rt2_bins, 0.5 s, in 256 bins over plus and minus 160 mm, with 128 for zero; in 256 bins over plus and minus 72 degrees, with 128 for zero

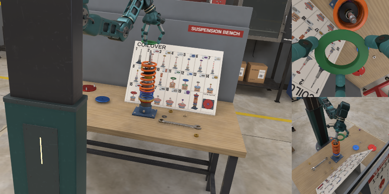R 613 -226 410, 0 0 -100, -26 97 0, 81, tips 0 -47 152, 44 25 152, -43 25 152. Base. Camera -895 -406 692, 92 11 -37, 15 -99 9

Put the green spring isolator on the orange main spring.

0 128 128 128 128 128 128 140 128 128 128 128 128 128 128 128 127 90 129 124
